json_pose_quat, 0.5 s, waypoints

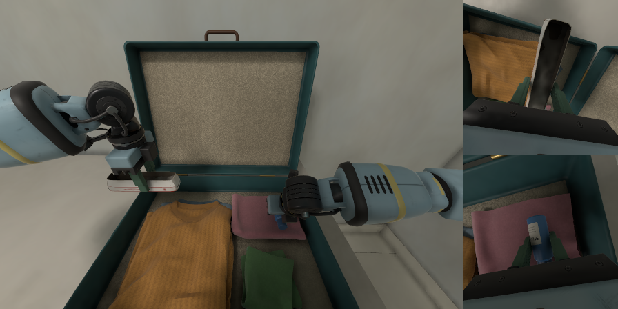R 528 -159 67, 44 -1 -90, -2 -100 0, 35. L 510 226 229, 5 0 -100, 100 0 5, 41. Base. Head 0 34. Camera 205 0 522, 83 0 -57, 0 -100 0
{"right": {"position": [0.528, -0.159, 0.067], "rotation": [0.004, 0.974, -0.010, 0.224], "gripper": 0.035}, "left": {"position": [0.510, 0.226, 0.229], "rotation": [0.016, 0.708, 0.706, 0.016], "gripper": 0.041}, "base": [0.000, 0.000, 0.000], "head": [0.000, 0.600]}

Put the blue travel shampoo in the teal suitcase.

{"right": {"position": [0.528, -0.160, 0.059], "rotation": [0.008, 0.974, -0.009, 0.224], "gripper": 0.029}, "left": {"gripper": 0.039}}
